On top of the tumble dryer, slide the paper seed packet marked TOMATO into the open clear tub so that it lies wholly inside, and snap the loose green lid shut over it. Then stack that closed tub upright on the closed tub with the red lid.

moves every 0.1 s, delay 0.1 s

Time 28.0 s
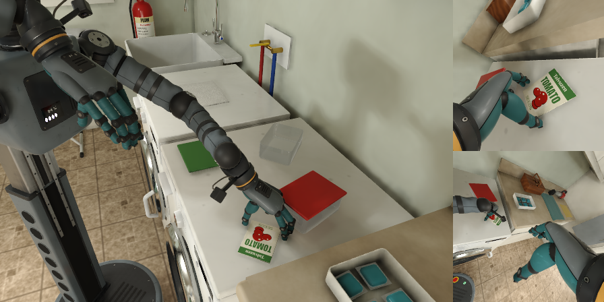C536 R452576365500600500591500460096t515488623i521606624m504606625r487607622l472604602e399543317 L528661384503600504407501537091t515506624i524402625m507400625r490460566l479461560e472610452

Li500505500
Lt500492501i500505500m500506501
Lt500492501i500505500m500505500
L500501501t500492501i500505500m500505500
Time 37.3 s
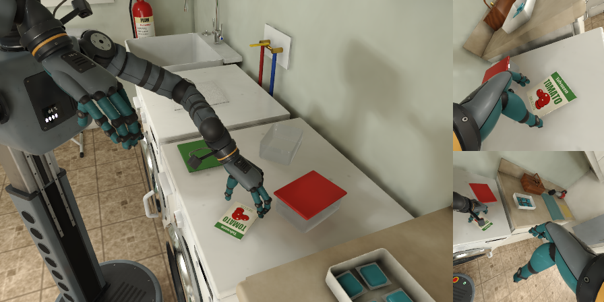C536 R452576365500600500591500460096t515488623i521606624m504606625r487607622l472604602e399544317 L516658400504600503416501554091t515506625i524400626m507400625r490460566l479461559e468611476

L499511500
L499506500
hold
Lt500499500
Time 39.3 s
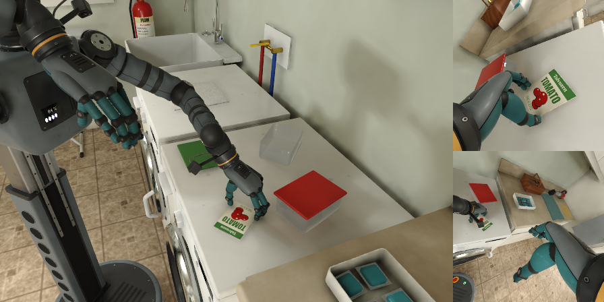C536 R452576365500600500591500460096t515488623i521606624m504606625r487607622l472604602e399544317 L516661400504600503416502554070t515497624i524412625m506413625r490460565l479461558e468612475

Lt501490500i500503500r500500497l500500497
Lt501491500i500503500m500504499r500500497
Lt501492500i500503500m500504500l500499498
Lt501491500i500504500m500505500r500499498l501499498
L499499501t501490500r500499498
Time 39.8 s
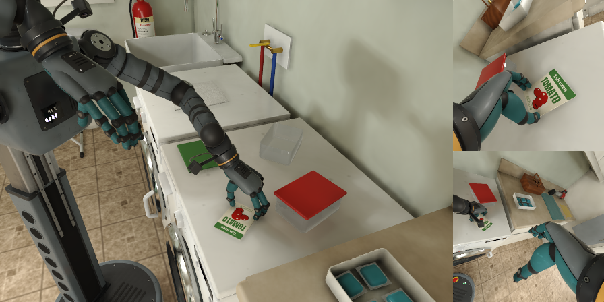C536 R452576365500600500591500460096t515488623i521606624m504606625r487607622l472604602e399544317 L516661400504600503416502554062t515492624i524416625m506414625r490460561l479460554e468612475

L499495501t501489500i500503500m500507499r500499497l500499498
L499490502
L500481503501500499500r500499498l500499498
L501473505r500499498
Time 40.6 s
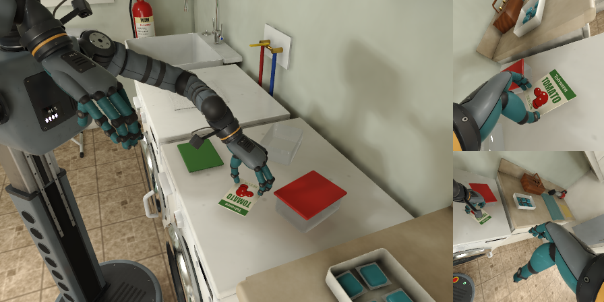C536 R452576365500600500591500460096t515488623i521606624m504606625r487607622l472604602e399544317 L520640409508599509415502553061t515491625i524416625m507414625r490458556l478458551e471603480

L517473537508499496500
L518479540508498496500
L518485542509498495500
L519489543510498495500
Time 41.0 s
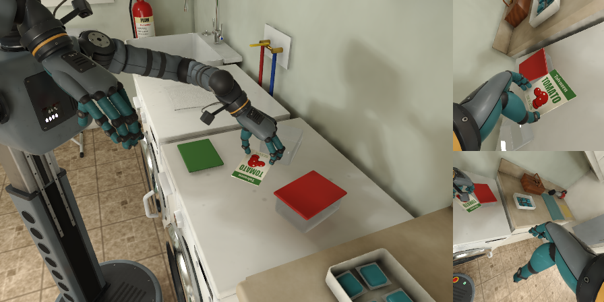C536 R452576365500600500591500460096t515488623i521606624m504606625r487607622l472604602e399544317 L528630427514597522414501551061t515491625i524416625m507414625r490458556l478458551e471596488

L520492543509498495500e495487517
L520495544509498494500
L520496544510498494500
L519497543510498495500
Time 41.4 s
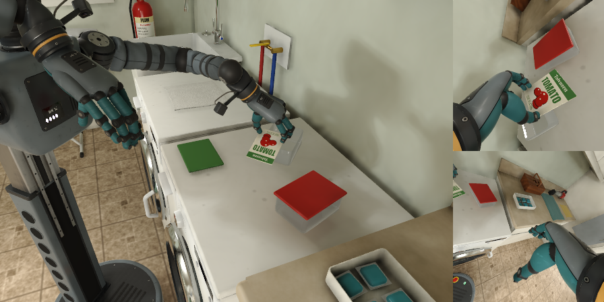C536 R452576365500600500591500460096t515488623i521606624m504606625r487607622l472604602e399544317 L538627447521591536413501549061t515491625i524416625m507414625r490458556l478458551e468592496

L519498544510498495500
L520499544510498495500
L520501543509498495500
L518503541509498495500
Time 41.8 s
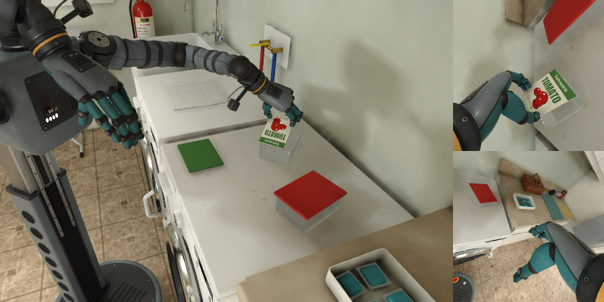C536 R452576365500600500591500460096t515488623i521606624m504606625r487607622l472604602e399544317 L548627468525583550411500546061t515491625i524416625m507414625r490458556l478458551e465590500

L514506532508498496500
L509508522505499497500
L503505510503500498500
hold
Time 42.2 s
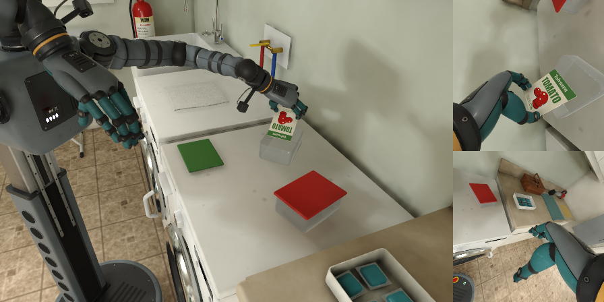C536 R452576365500600500591500460096t515488623i521606624m504606625r487607622l472604602e399544317 L553630479528577557410500544061t515491625i524416625m507414625r490458556l478458551e463590502

hold
hold
hold
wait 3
L498505498
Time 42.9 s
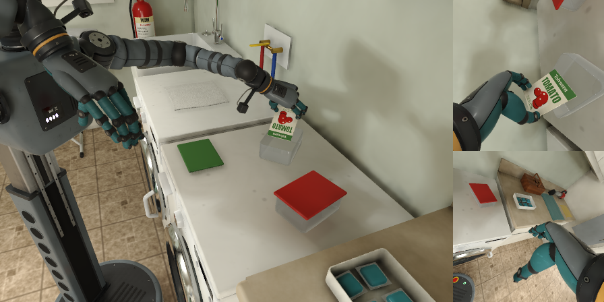C536 R452576365500600500591500460096t515488623i521606624m504606625r487607622l472604602e399544317 L553630478528577557410500544061t515491625i524416625m507414625r490458556l478458551e463590502

L498511497499500500500
L498518496
L498522496
L497523494
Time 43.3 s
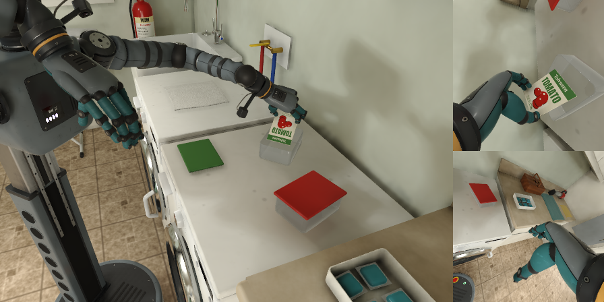C536 R452576365500600500591500460096t515488623i521606624m504606625r487607622l472604602e399544317 L553636477528578556410500544061t515491625i524416625m507414625r490458556l478458551e463593501

L495522493
L495518494
L496513495e503503495
L497507497
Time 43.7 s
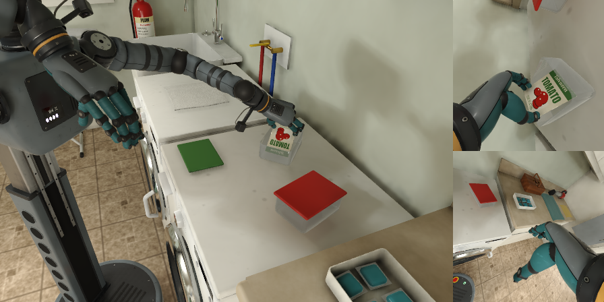C536 R452576365500600500591500460096t515488623i521606624m504606625r487607622l472604602e399544317 L551645475528578556410500544061t515491625i524416625m507414625r490458556l478458551e464596499

hold
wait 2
L499498500t500490500m500506499
Lt500496500i500499500m500502500r500501502l500500502
L499497500500499500500t500503500i500496500m500498500r500502506l500501503
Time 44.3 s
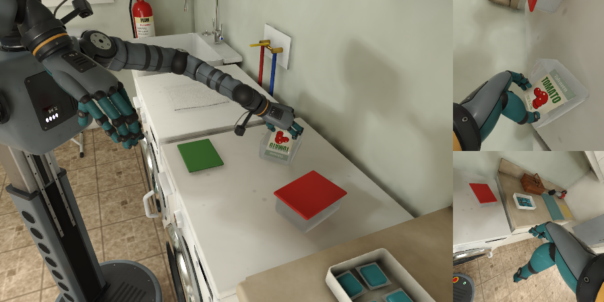C536 R452576365500600500591500460096t515488623i521606624m504606625r487607622l472604602e399544317 L551646474528578556410500544061t515491625i524416625m507414625r490458556l478458551e464595499

Lt500505500i500494500m500497500r500501505l501502507
Lt500506500m500497500
L497496499t500503500i500498500r500500502l500501504
L492488499498498501500r500500502
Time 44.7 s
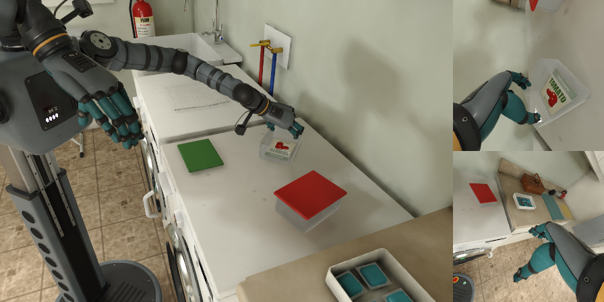C536 R452576365500600500591500460096t515488623i521606624m504606625r487607622l472604602e399544317 L551646474527578557410500543070t515496625i524410625m507411625r490459562l479461558e464595499

L484481498496495502500r500500502l500500501
L468482495492489503500r500500502
L452489494487484504500r500500502
L445497494485482504500
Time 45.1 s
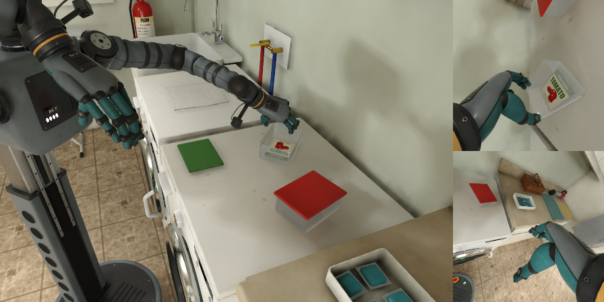C536 R452576365499600500591500460096t515488623i521606624m504606625r487607622l472604602e399544317 L543640473520582553406500535071t515496625i524410625m507410625r490459564l479461559e462592502

L443504495485480504500
L443509495484480503500
L443511494484481502500
L443513494484481501500
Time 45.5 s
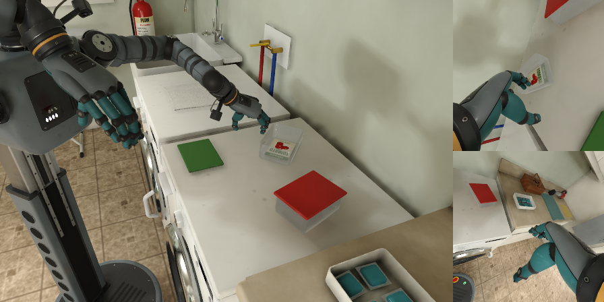C536 R452576365500600500591500460096t515488623i521606624m504606625r487607622l472604602e399544317 L515642470503595532400502504071t515496625i524410625m507410625r490459566l479461559e452585513

L443515494484481499500
L443517494485481498500
L446518495486482498500
L457519496489486498500
